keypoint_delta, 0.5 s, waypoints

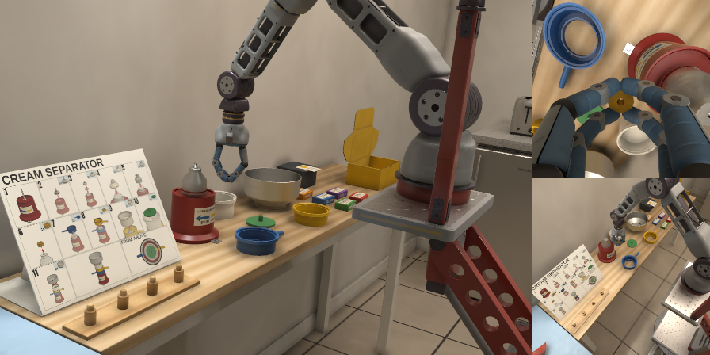R -68 441 1708, -1 100 0, -100 -1 2, 0, tips 19 -8 145, 18 7 145, -18 8 145, -18 -9 145. Base. Camera 624, 2 25 97, 100 -8 0

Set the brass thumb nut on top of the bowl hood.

R476456476494499513504499487t499501500i500498500m500499500r500502499
